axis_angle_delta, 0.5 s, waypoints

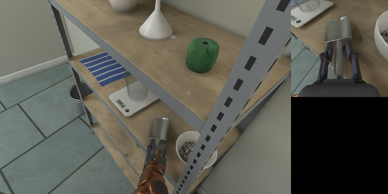R 407 -569 23, 92 -7 -39, -10 -99 -7, 33. Camera 56 -535 665, 69 5 -73, 10 -99 4

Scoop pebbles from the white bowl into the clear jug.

position: 0.0 0.0 0.0; gripper: 0.0
